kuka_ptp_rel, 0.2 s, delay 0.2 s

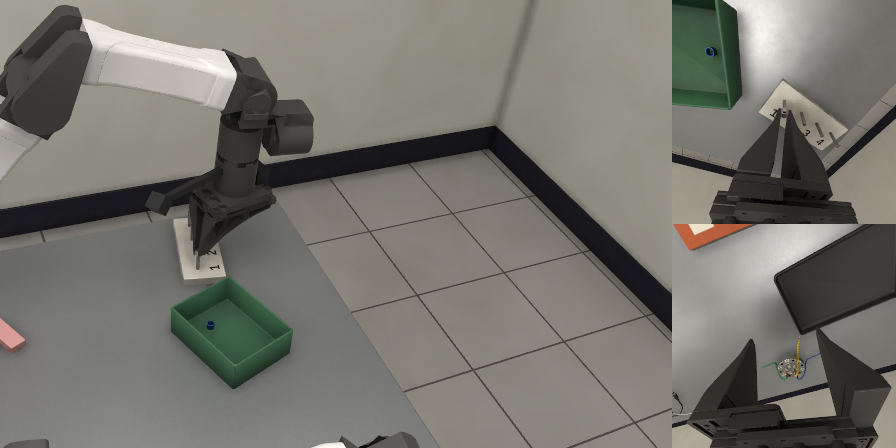R joints -1 24 74 81 88 2, 399 -297 127, 3 3 -100, 4 100 4, 75. L joints -5 37 71 76 89 18, 434 313 56, -6 -3 -100, -39 92 0, 9. Camera 243 -576 853, 31 71 -63, 95 -30 13

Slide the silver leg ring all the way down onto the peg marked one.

L: PTP_REL {A1 0.00, A2 0.35, A3 1.87, A4 -2.22, A5 0.00, A6 0.00}
L: GRIP(5.4)
